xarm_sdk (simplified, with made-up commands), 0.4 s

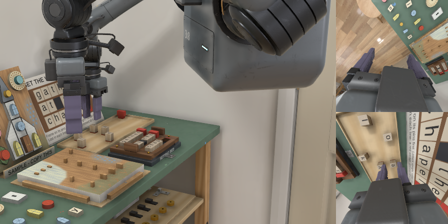R 258 -681 68, 0 0 -100, 78 -62 0, 30. L 318 -46 268, 0 0 -100, 0 -100 0, 94. Base. Camera 319 927 587, -18 -94 -31, -98 19 0
right.set_servo_cartesian([258.1, -680.7, 68.0, -179.9, -0.2, 51.5])
right.set_gripper_position(275)
left.set_servo_cartesian([317.6, -46.2, 267.9, -180.0, -0.1, 0.0])
left.set_gripper_position(850)
base.move(0.0, 0.0, 0.0)

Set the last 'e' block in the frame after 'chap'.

right.set_servo_cartesian([259.9, -683.2, 54.7, -180.1, 0.0, 51.5])
left.set_servo_cartesian([317.5, -46.1, 267.8, -180.0, 0.0, 0.0])
base.move(-0.1, 0.1, 0.0)
